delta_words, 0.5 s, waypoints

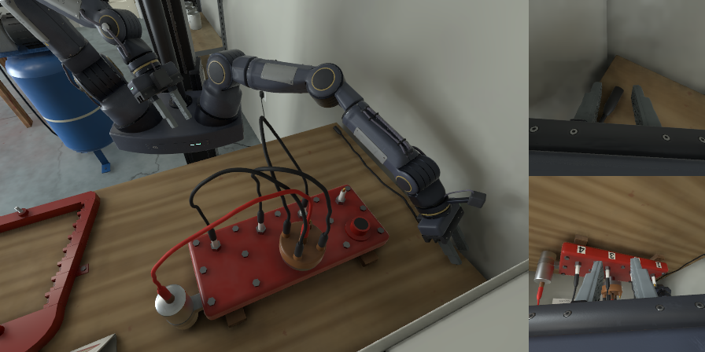R -214 400 534, 45 82 -36, 63 0 78, 34. L 456 592 267, 54 67 -52, -70 0 -72, 38. Base. Camera 628, -1 76 65, 100 1 0

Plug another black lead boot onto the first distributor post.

R right 0 L right 4 down 24 near 3 ccw 1 B500500500
